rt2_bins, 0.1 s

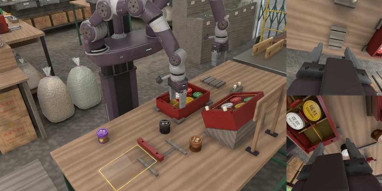R 463 24 108, 0 1 -100, 99 -11 0, 74. L 316 446 143, 1 0 -100, 14 -99 0, 74. Base. Camera 1206 -576 731, -74 42 -52, 52 85 -7

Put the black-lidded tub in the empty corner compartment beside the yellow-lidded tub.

0 134 109 128 127 128 144 55 128 128 128 128 128 128 54 128 128 128
